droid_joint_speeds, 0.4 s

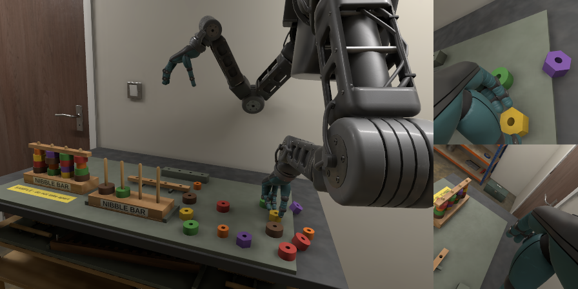R joints 33 24 -28 129 21 -111 39, 483 -147 403, 0 0 -100, 100 0 0, 96, tips 15 -12 123, 21 106 124, 4 106 125, -13 107 122. L joints -14 40 -75 124 -16 -54 24, 73 18 46, -6 10 -99, -50 86 12, 39, tips 15 -20 124, 24 -74 125, 6 -74 125, -10 -40 66. Torso joints 730. Base. Camera 94 735 400, 24 -94 -23, -96 -26 7

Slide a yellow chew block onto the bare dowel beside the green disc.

[0.00, 0.00, 0.00, 0.00, 0.00, 0.00, 0.00, 0.00, 0.000, 0.000, 0.000, 0.000, 0.000, 0.000, 0.000, 0.000, 0.000, 0.000, 0.000, 0.000, 0.00, -0.02, 0.00, -0.07, -0.01, 0.05, 0.01, 0.65, 0.000, 0.005, 0.000, 0.000, 0.005, 0.000, 0.000, 0.012, 0.000, 0.000, 0.000, 0.000, 0.000, 0.000, 0.000, 0.000]
